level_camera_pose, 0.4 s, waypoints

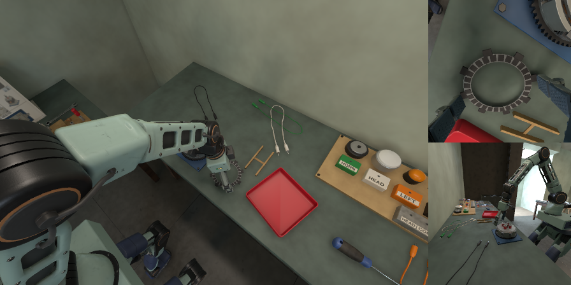R -4 673 287, 21 98 2, -10 0 100, 127. Base. Camera 689, -7 84 53, 100 9 0
R499668322521598502490500600127 B500500500

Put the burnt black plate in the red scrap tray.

R504651319520598501494500600121
